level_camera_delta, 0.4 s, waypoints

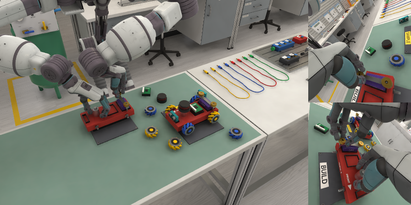R -258 704 782, -1 100 1, 98 1 -18, 36, tips 22 30 153, 34 86 154, 10 87 154. L -165 670 884, 1 100 5, -34 5 -94, 14, tips 22 -33 154, 34 -65 154, 9 -72 154. Base. Camera 780, -1 64 77, 100 1 0

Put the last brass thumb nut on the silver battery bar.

R500511500500500500504t498500500i501509502m499500501 L500501499500486500499t500501500i500499500m501499500 B500500500
